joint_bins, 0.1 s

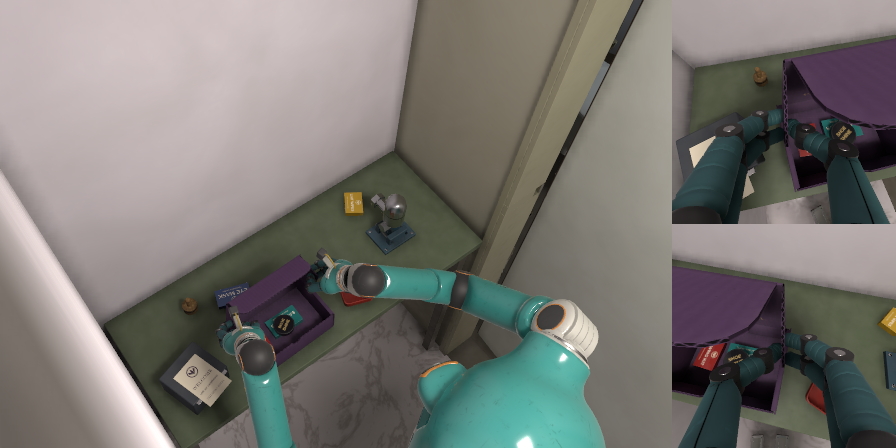R joints 56 18 -29 109 11 -103 131, 562 -67 166, 68 1 -74, 8 -100 5, 0, tips 0 -8 144, 12 7 146, -12 6 144. L joints 48 22 -6 105 27 -93 94, 599 158 163, 63 -23 -74, -40 -92 -5, 0, tips 0 9 144, 12 -6 146, -12 -4 145. Torso joints 472. Base. Camera 13 509 1660, 34 -41 -85, -73 -68 3

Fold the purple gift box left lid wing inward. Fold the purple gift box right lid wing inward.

129 123 125 125 119 125 136 0 128 128 128 128 128 128 128 128 128 126 124 126 132 118 127 138 0 128 128 128 128 128 128 128 128 128 128 128 128 128
